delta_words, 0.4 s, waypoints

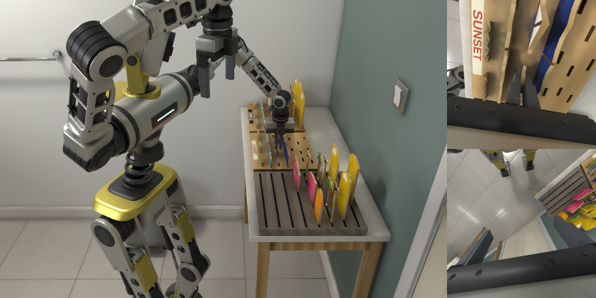R -16 369 874, 0 100 0, 48 0 88, 110. L 215 856 1366, 0 100 0, 100 0 0, 6. Base. Camera 927, -1 54 84, 100 1 0

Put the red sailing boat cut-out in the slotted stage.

L down 4 tipaway 0 open 13 B500500500
